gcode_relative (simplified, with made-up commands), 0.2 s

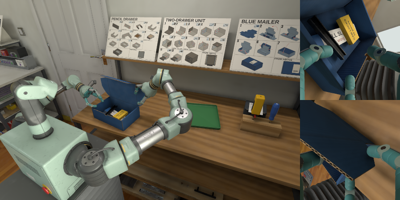R 570 -59 173, 6 67 -74, -5 -74 -67, 62, tips 0 -39 147, 34 19 147, -34 19 146. L 493 228 111, 3 -89 -45, 1 -45 89, 62, tips 0 39 146, 34 -19 146, -33 -19 146. Base. Camera -189 -592 738, 72 44 -53, 50 -87 -4

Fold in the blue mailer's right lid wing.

T1 G91 G1 X-1.7 Y4.7 Z-4.0 A-0.3 B-0.1 C-4.3 S62.1
T2 G91 G1 X0.0 Y0.0 Z0.0 A0.0 B0.0 C0.0 S73.3
T2 M100 (middle) -0.2 0.5 0.9
